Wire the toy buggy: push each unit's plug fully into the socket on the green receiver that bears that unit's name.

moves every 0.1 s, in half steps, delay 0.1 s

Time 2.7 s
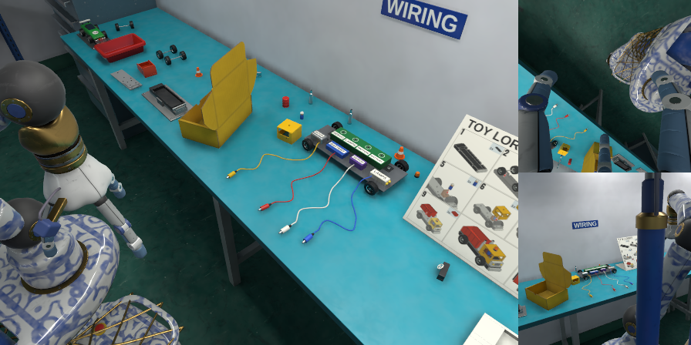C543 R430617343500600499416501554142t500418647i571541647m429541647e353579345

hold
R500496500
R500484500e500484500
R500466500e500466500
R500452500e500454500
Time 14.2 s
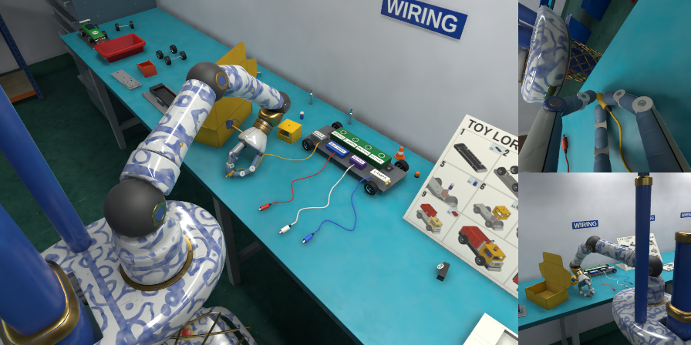C543 R470694456442558442540582541014t500477647i511499643m489499643e463610444

R515432505505500491500e485448488
R523422510513500487500e484432480
R533418513520502480500e483422474
R542422516524502475500
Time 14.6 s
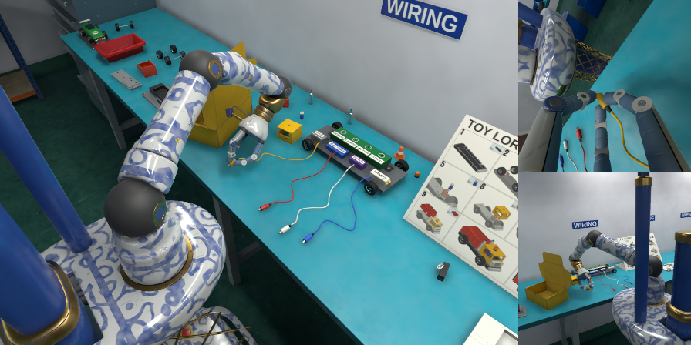C543 R473682458445563445545578545014t500477647i511499643m489499643e460599441

R550426519523502471500
R558430520523502471500
R567436521525500471500
R573442523525500471500
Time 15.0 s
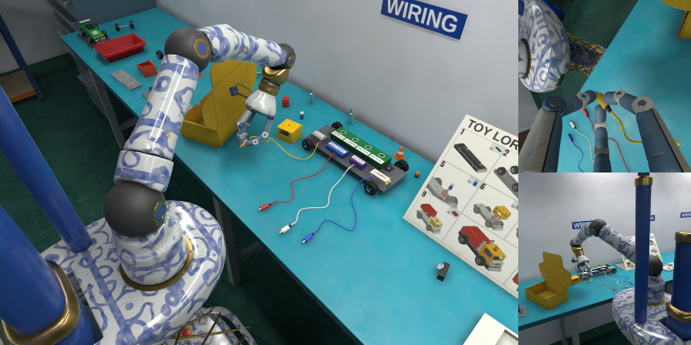C543 R484667462458581458559559555014t500477647i511499643m489499643e457585434

R577448522525502471500
R581454522525502471500
R585460521525502471500
R588464519525502471500
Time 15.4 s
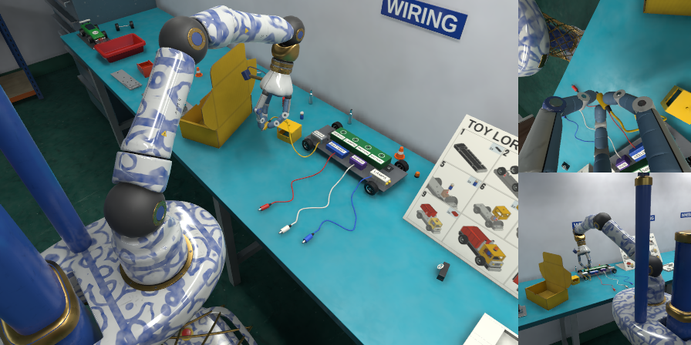C543 R501656467476594474569535563014t500477647i511499643m489499643e458577428

R590472517527500471500
R592478513527500471500
R593486509527502471500e505488485
R593492507525502469500
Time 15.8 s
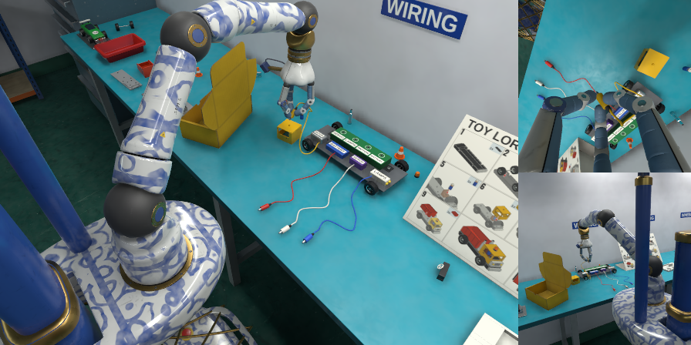C543 R520650471496600492574508567014t500477647i511499643m489499643e461574424

R591500503525502469500
R591506501527502471500
R588512495527502471500
R586518493527502469500
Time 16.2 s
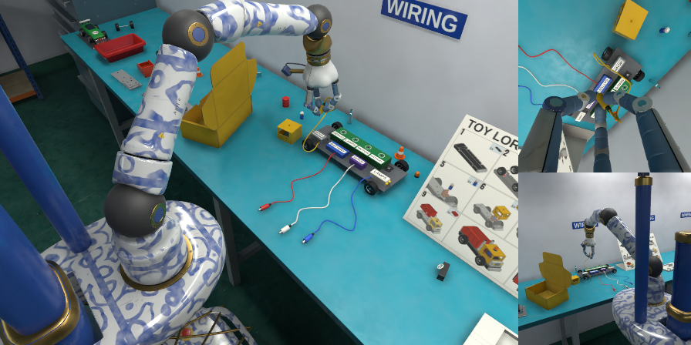C543 R540649472516598510574481565014t500477647i511499643m489499643e463572421

R579524490527502469500
R575532486527502471500
R571538485527502471500
R567546483525502471500
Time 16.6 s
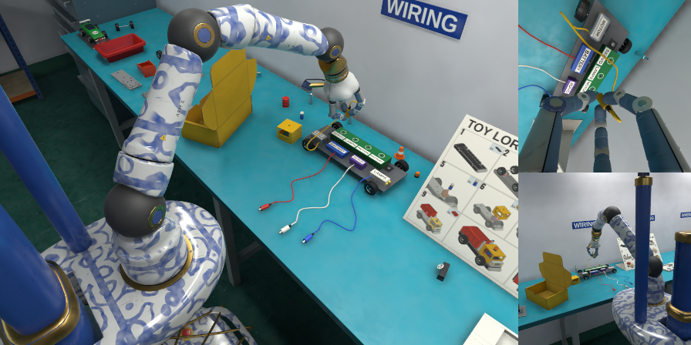C543 R557653470536589527568455558014t500477647i511499643m489499643e466571417

R559556484518502478500
R547562485511500487500
R531562491505500493500
R518554496504500498500
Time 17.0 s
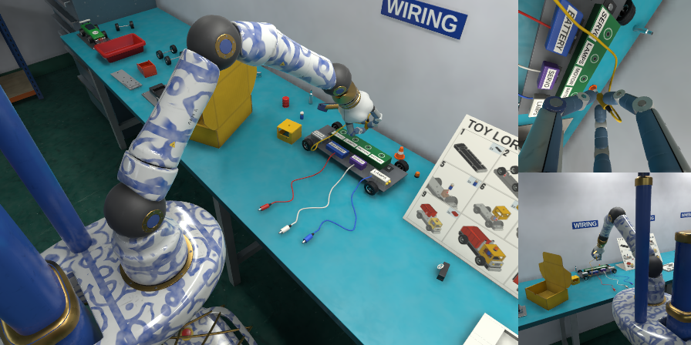C543 R570663467550578538560438550014t500477647i511499643m489499643e477573412

R506532501
R500512500
hold
hold
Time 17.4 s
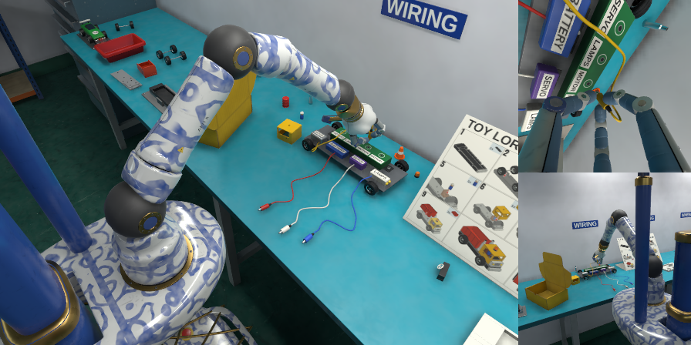C543 R573671467550577539559436549014t500477647i511499643m489499643e482576410

hold
R500516498
R500530496
R502530496
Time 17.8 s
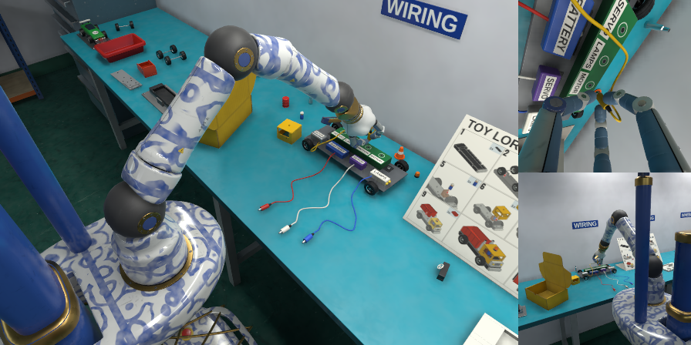C543 R573673466550577539559436550014t500477647i511499643m489499643e483576410

R500522498
R500516500
R500514498
R500514498
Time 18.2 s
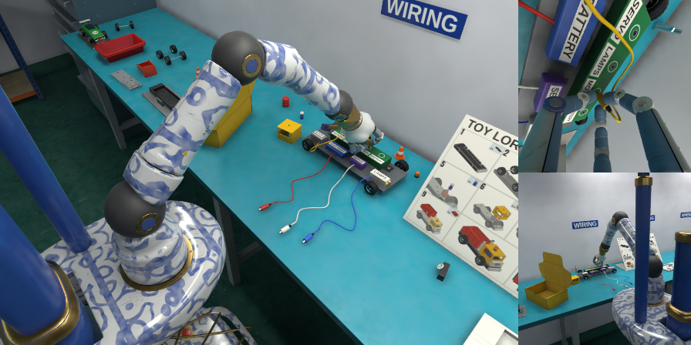C543 R573677466550577539559436549014t500477647i511500643m489499643e486578409

R498516498
R500514500
Rt500497501
hold
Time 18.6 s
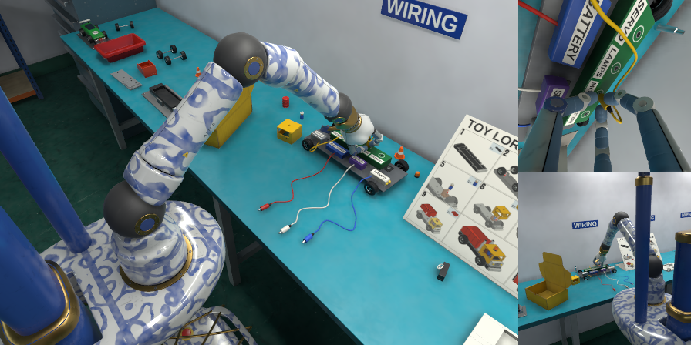C543 R572678466551577539559436549013t500480646i511501643m489500643e487579408

hold
R500506502t500498501i491499496m509498496
R500504502t500501500i499500500m501500500
R502500502t500499500i500501500m500501500
R502498502498500502500t500499500i499500500m501500500
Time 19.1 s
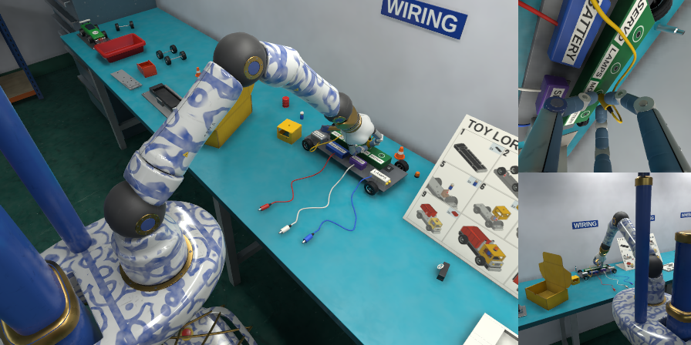C543 R572678466550577539559436549014t500480646i512501644m488501644e487579408

R504496504491500511500t500501500
R505496506484500522500t500502500
R505494506481502526500t500503500i498499499m502499499e478542565
R504496504479502528500
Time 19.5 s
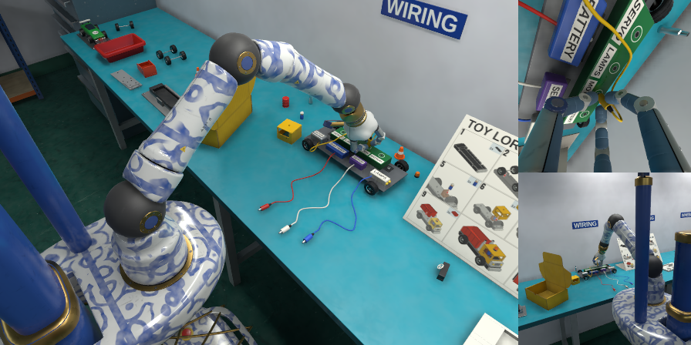C543 R573678466542585533565447554014t500481646i513501644m487501644e483582415

R505496506479502528500
R504496504481502526500i497500499
R502498500488502515500m503500498
hold
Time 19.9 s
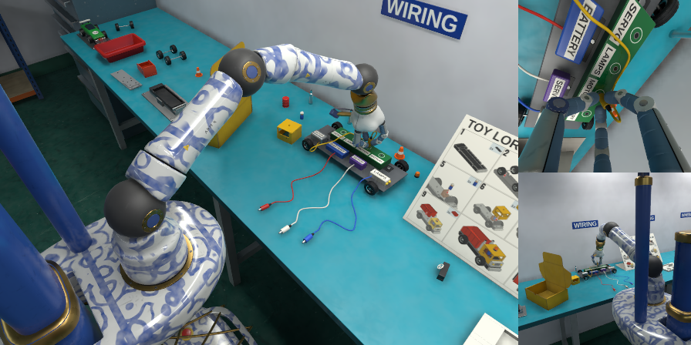C543 R574677467525595520575468558013t500482646i513501644m487500644e486593422

Ri497500498m504500498
R500500500500500500500
hold
Ri496500499
R502498500t500501501i502508503m499508503
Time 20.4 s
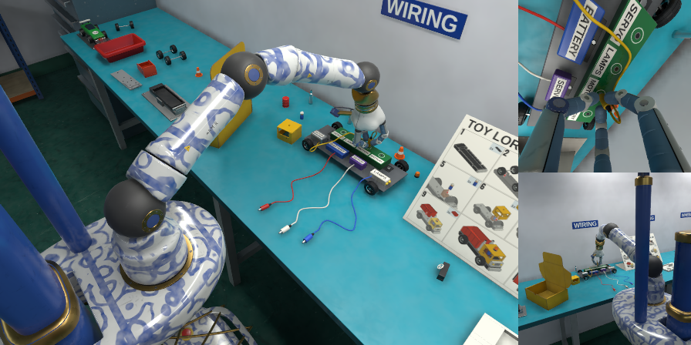C543 R573678467524595519575469559013t500482646i513501643m488500643e486595423

R502496502t500503501i503508503m498508503
R504496504t500504501
Rt500505500m498503501
Rt500501499m500501500
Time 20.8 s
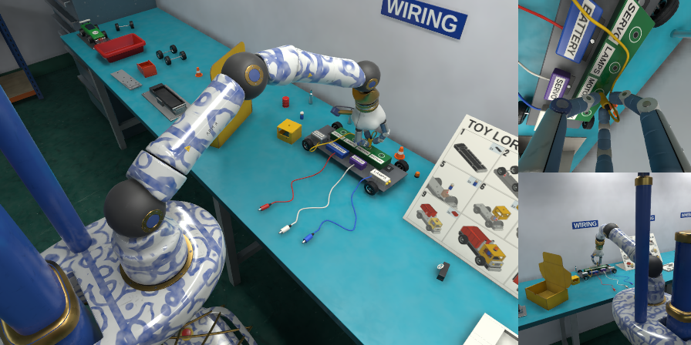C543 R574677467525595519575469559016t500485647i515508646m486508646e487595423

R500500500t500505497i494496497m507496497
Rt500505497
Ri494497498
Rt500505498i495498498m505497498
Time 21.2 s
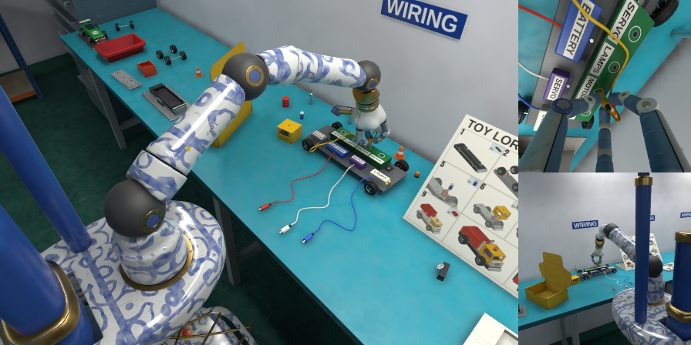C543 R574677467524595519575469559011t500487646i513507645m489507645e487595423

Rt500506497i494497497m506497497
Rt500507497i493497497m507496496
R498500498t500508496i492496496m508495495
R496500496m509495495
R496506496t500509496i491495495m510494495
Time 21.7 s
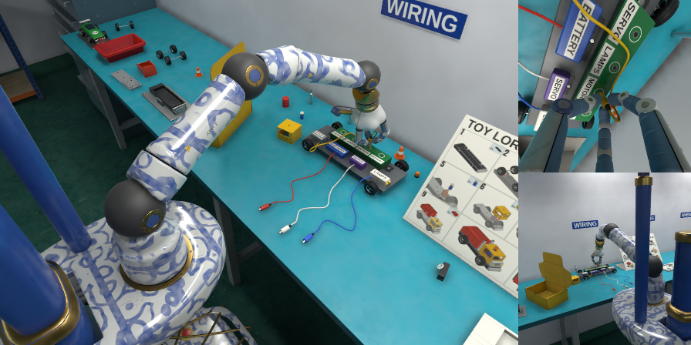C543 R574677467524595519575469559010t500488645i512507645m489506645e487595423

R498512498i489494494m510494494
R498518498t500509495m511493493
R498524498t500509495i488492493m512492492
R498526498t500510495i486492492m514491492
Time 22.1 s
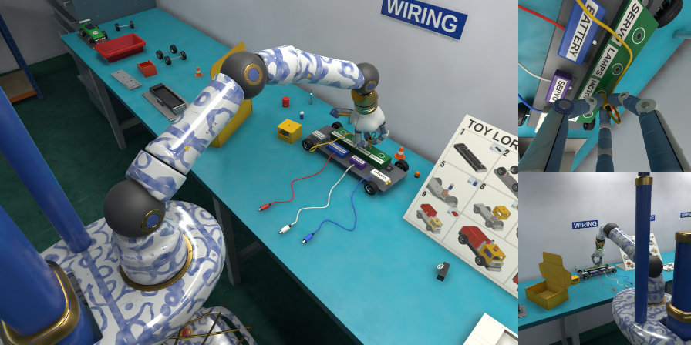C543 R573678466525595519575469559008t500490644i512507644m490507644e486595423

R500526500t500510495i485491491m515491491
R500520500t500511495i484491491m516490491
Rt500511494i484490490m516490490
Rt500512494i483489489m517489489
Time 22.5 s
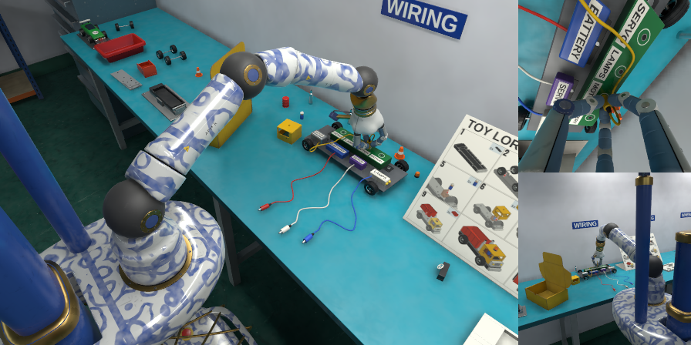C543 R573680466525595519575468558007t500491644i511508644m490507644e486595423

Rt500512493i482488488m518489488
hold
R502514502t500506497i487492493m512492493
R502508502t500495501i499498499m500499499
R502506502t500487503i507503502m492504502
R500502500t500486503i509504502m490505502
R500494500t500489503i509505503m491505503
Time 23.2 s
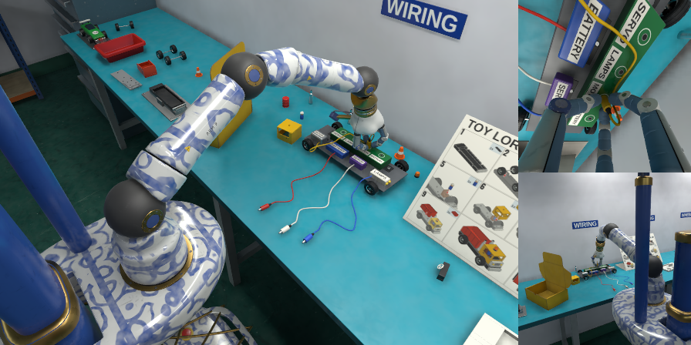C543 R573680466525595519575469559016t500485644i515509645m486508645e487595423

R498490498t500490503i505503502m496502502
R493474495t500492502i501501500m499501500
R485456489
R468442481497500506500t500501500
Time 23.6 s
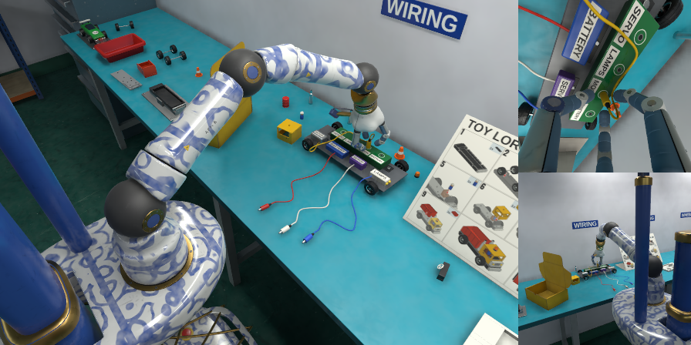C543 R572676465525595519575469559033t500473647i520512647m480512647e486593422

R455440472491502513500t500504499
R446452467484502520500
R442468466479502528500
R440482464477504533500
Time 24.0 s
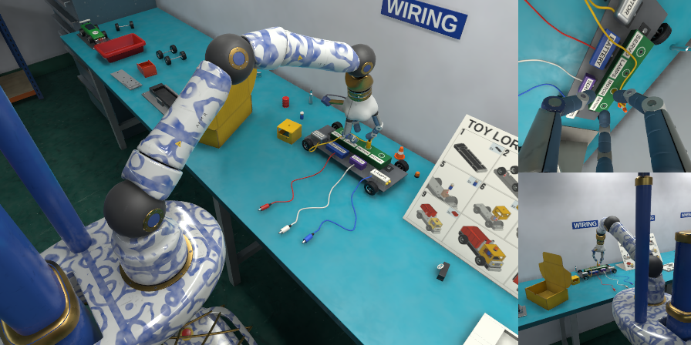C543 R562666460515598512578481560031t500476647i520512646m480512646e481584420

R436492460477504534500
R429500459475504535500e499510508
R427506457475504535500e497512512
R425514457475504535500
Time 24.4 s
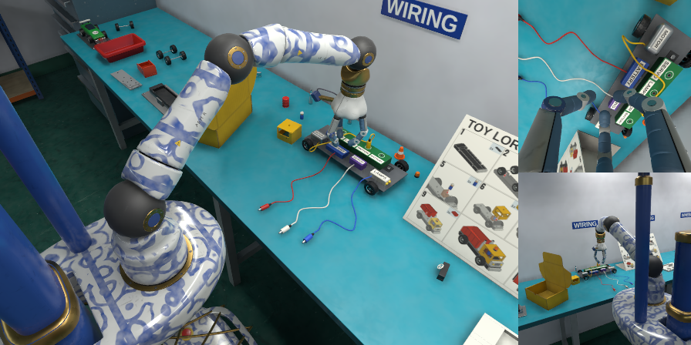C543 R548664451492600496581509558031t500477646i520512646m480512646e480584421

R423518456475504535500
R423524456475502535500
R423528456475502535500
R427534457475504535500
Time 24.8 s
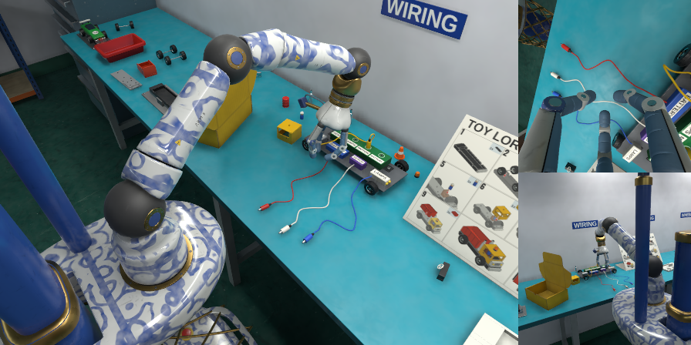C543 R531668442469593481577537553031t500477646i520512646m480512646e479586423

R429536459477504534500
R434540463477504533500
R438542464477504533500
R442544468477504533500
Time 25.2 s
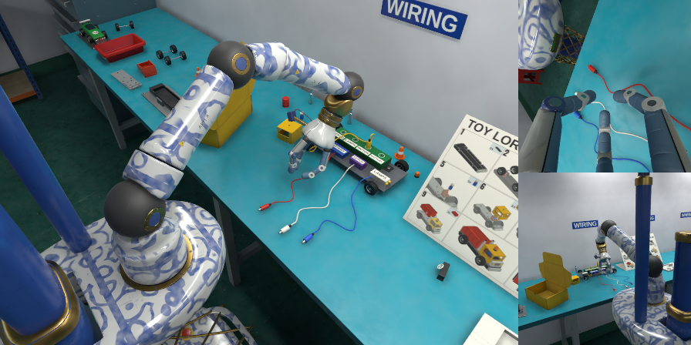C543 R514676433445577467565564541031t500477646i520512646m480512646e481592426

R449544471479502530500
R459544476486502520500e504538518
R468540481
R483524488498500502500
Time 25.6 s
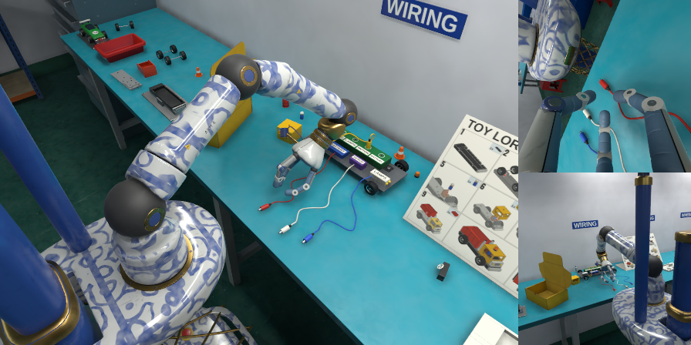C543 R506684428434565461555576533031t500477646i520512646m480512646e483599428

R494508497
hold
hold
R485508489498500504500
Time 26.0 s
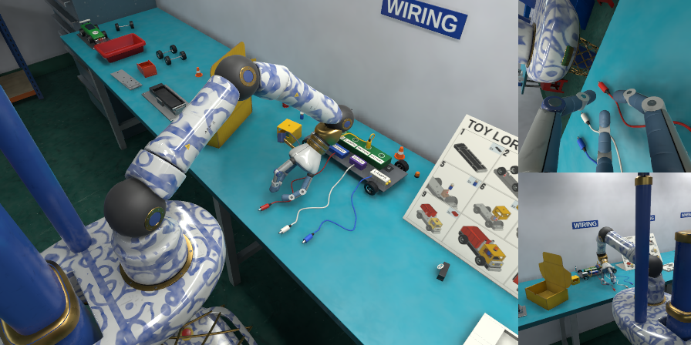C543 R504686427434564461555577533031t500477646i520512646m480512646e482600429

R470520479495500509500
R463526476493500511500
R466528479495498509500
R476528484
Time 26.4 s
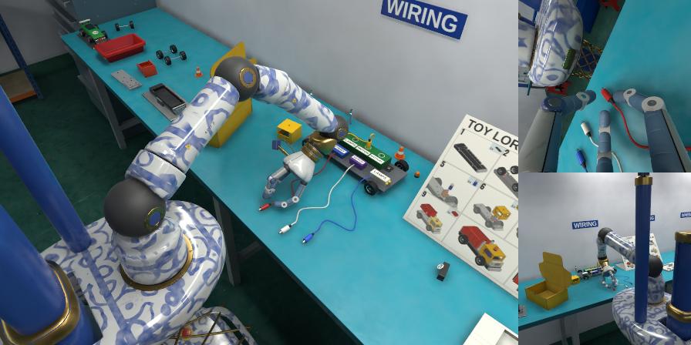C543 R498690423431559458550581530031t500477646i520512646m480512646e482601430

R485524491
R494516497m500501501
Ri500503502
Ri501506503
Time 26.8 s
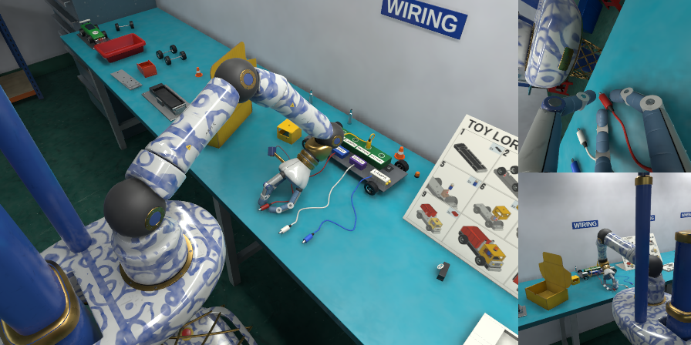C543 R496694422430558458549581530026t500477646i519506644m481506645e482602431

Ri502507503m498507503
Ri489499501m511499501
Ri477492487m519494493
Ri479493486
Ri485497489m512500495
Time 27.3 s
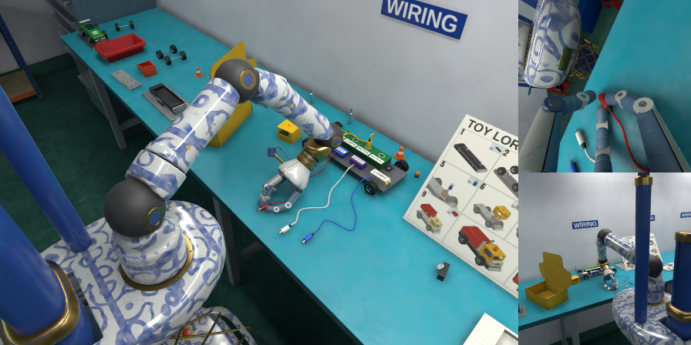C543 R495694422430558458549581530015t500477646i510500642m487501645e481603431

Ri488500493m513502495
hold
Ri488500494
hold
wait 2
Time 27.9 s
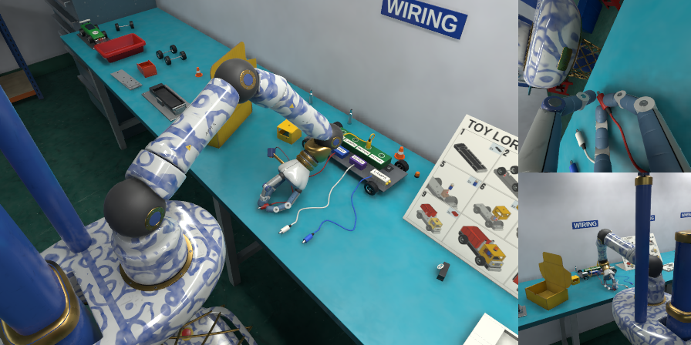C543 R495694422430558458549581530015t500477646i510501641m487501645e481602431

R502476500
R506452503
R511430511505498491500
R518422518512496483500e466430483
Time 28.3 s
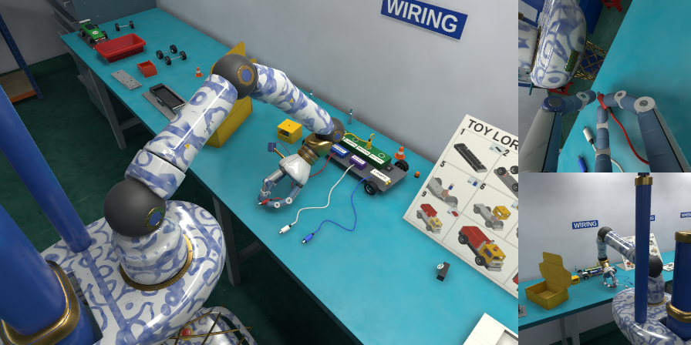C543 R497686423432560458551580532015t500477646i510501641m487503645e479596429

R527418523518494476500e460426480
R533422529521494474500
R540428534521494472500
R546432537521492470500
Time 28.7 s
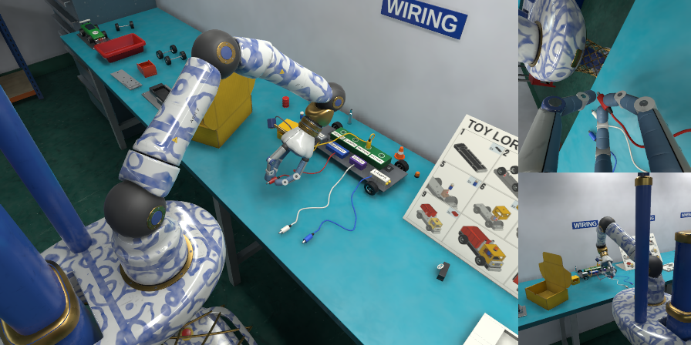C543 R503672428444575464562566543015t500477646i510501641m487503645e473584426

R552436541521492470500
R557442542523492469500
R561448544523494469500
R563454544523494469500
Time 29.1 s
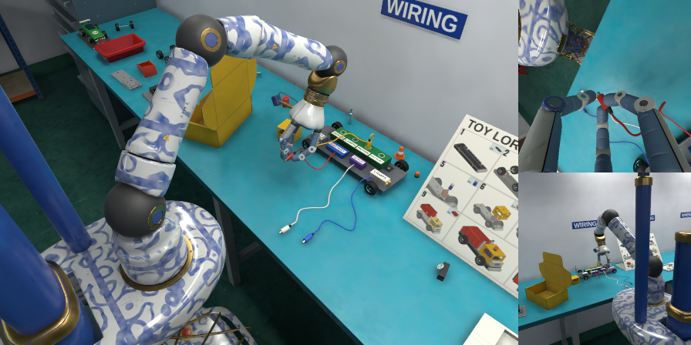C543 R516658438467591476572540556015t500477646i510501641m487503645e468573419

R567462543523492469500
R571468541523492467500
R574474539523494467500e498494496
R574480537523494469500
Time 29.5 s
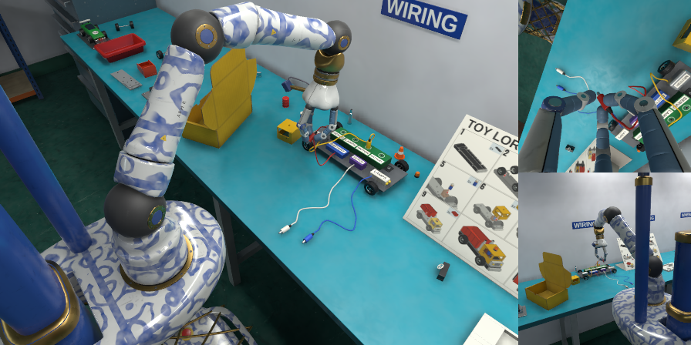C543 R530652446487598489575517564015t500477646i510501641m487503645e467571417

R576488534523492469500
R575494528523492467500
R575502524523492467500
R574508520523494467500
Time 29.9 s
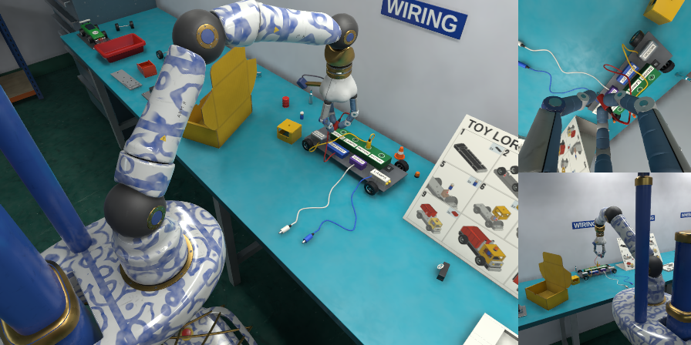C543 R546649453509600504572491568015t500477646i510501641m487503645e468571416

R574516515523494467500
R569520511523492469500
R567526505525492469500
R564534501525492467500
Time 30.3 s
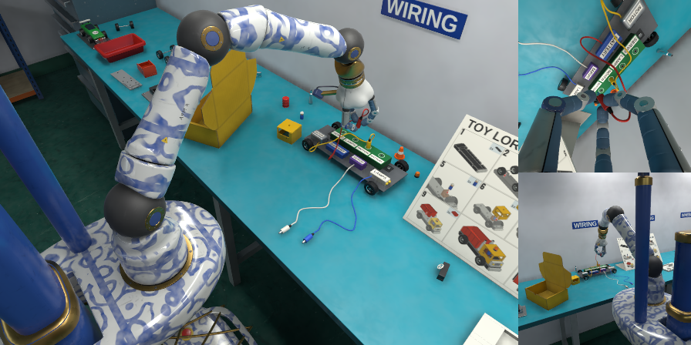C543 R562652456529593520564465569015t500477646i510501641m487504645e471570414

R560542498525492467500
R554548494523494469500
R549558491518496476500
R541566492512496483500
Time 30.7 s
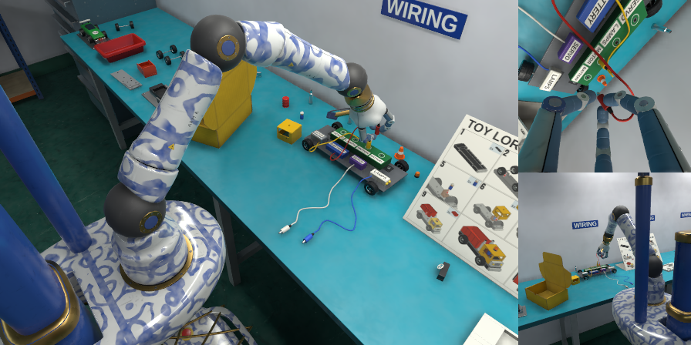C543 R575661456547580536550442564015t500477646i510501641m487504645e478570407

R530566495
R516556496
R504534500
hold
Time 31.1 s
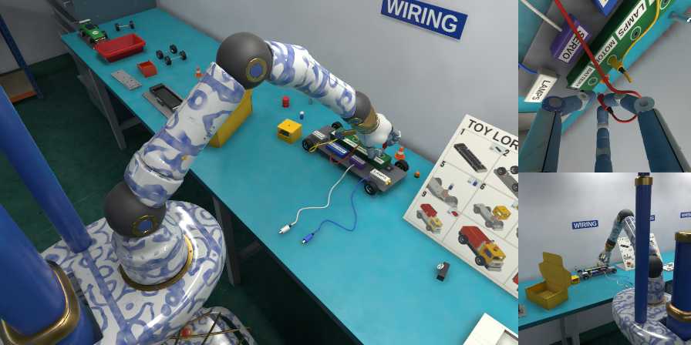C543 R580672456551577540546437562015t500477646i510501641m487504645e489576401

hold
hold
R500504500504506502500
R498510500509512505500
R498512500509516507500
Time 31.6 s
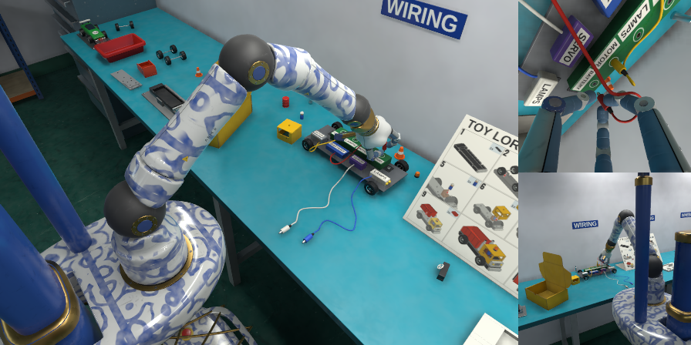C543 R580674456551576540548436560015t500477646i510501641m487504645e490577401

R498512500509514507500
R498512502506508503500
R500514500
R500514500
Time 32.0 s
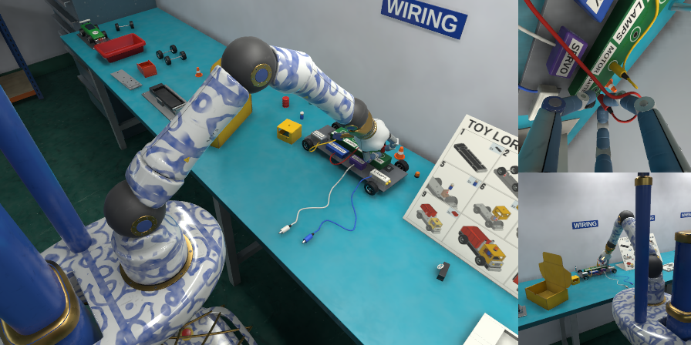C543 R580676456552576540555435552015t500477646i510501641m487504645e491578401

R500514500
R498516498
R498518500
R500518500t500497501
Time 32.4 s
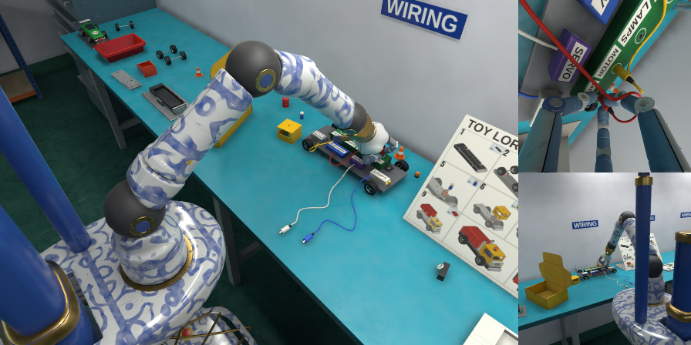C543 R580678456552576540555435552014t500479645i510502641m487505645e493579399

Rt500495502
hold
Rt500493503i488497493m512496494
Rt500498502i507507505m499502501
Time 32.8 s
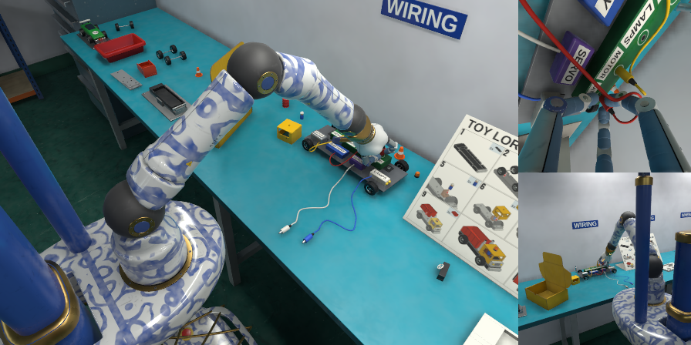C543 R580679455552575540555435552013t500482644i510503641m487506645e493579398

R502508502i508508505m495504501
R502502504t500497503i508508506m495504501
R502494504t500495504
R502494502498500502500t500494504i501501501
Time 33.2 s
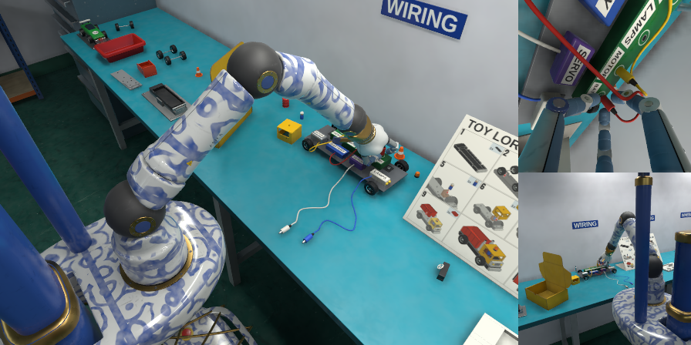C543 R580679455552576540555435552022t500483645i518510647m483510646e493579399

R504496504493502513500t500495503i499499499m500501500
R505496506486504524500t500495502m501500500
R505492508481506528500
R505492506479508530500t500496501
